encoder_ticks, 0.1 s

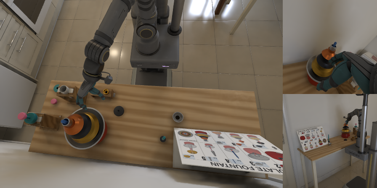R joints 87 -5 61 110 -5 29 42, 491 -182 259, 32 15 -94, 55 -83 5, 68, tips 12 -1 105, 18 79 106, 3 80 106. Torso joints 524. Base. Camera 642 74 823, -33 -11 -94, -8 99 -8
3037,1994,2747,3299,1994,2375,2531,68,12,-1,105,18,79,106,3,80,106,524,0,0,2048

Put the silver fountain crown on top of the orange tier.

2985,1845,2751,3410,2131,2348,2542,68,12,-1,105,18,79,106,3,80,106,523,0,0,2048
